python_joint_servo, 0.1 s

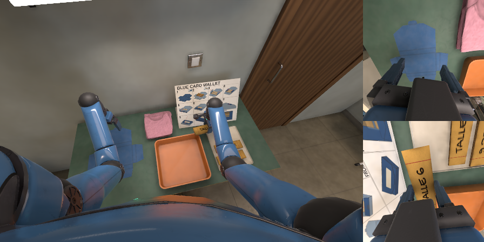R joints -10 24 71 0 -95 80, 573 -129 101, 0 0 -100, -94 -35 0, 53. L joints 28 19 96 0 -115 -28, 482 427 193, 0 0 -100, 0 -100 0, 94. Torso joints 805. Base. Camera 101 3 897, 54 4 -84, 7 -100 0
right.servo_j([-0.176, 0.419, 1.245, 0.000, -1.666, 1.393])
right.gripper.move(0.053)
left.servo_j([0.487, 0.324, 1.680, -0.001, -2.004, -0.487])
left.gripper.move(0.094)
torso.move(0.805)
base.move(0.000, 0.000, 0.000)

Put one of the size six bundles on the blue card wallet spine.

right.servo_j([-0.178, 0.420, 1.244, -0.002, -1.667, 1.396])
right.gripper.move(0.049)
left.servo_j([0.490, 0.325, 1.676, 0.001, -2.002, -0.489])
base.move(-0.006, 0.045, 0.001)
